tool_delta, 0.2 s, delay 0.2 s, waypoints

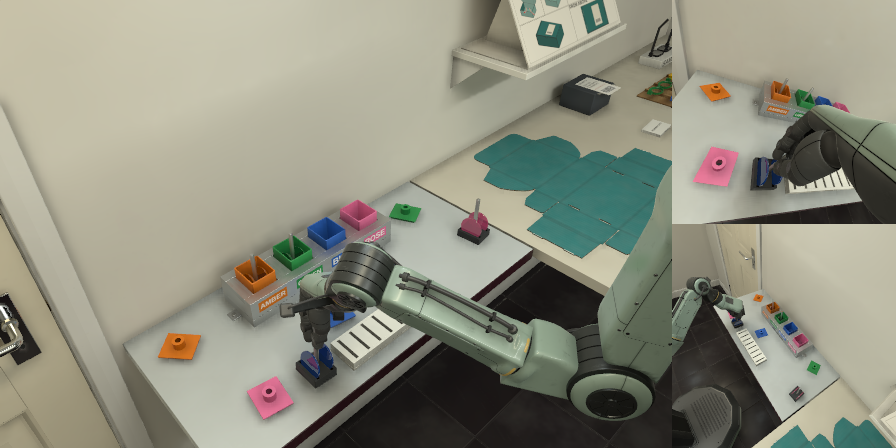R -59 734 624, -11 99 -8, -26 5 96, 0, tips 20 48 148, 31 65 150, 8 64 149, -13 49 73. Base. Camera 843, -2 62 79, 100 4 0

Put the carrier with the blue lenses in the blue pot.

R498509491500500500500t500502499i500500500m500499499r500500500 B500500500
